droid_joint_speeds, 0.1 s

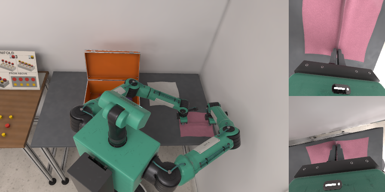R joints 90 26 -125 60 -84 60 -89, 757 -299 15, 11 -15 -98, -82 -57 0, 4. L joints 77 -1 -100 65 80 -64 13, 641 -131 15, 11 -16 -98, -82 -58 0, 4. Torso joints 709. Base. Camera -278 -287 1329, 56 31 -77, 56 -83 8

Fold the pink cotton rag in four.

[0.06, 0.03, 0.00, 0.07, -0.01, 0.03, 0.02, 0.94, 0.04, 0.04, 0.02, 0.09, 0.00, -0.03, 0.05, 0.94, 0.001, 0.000, 0.000, 0.00]
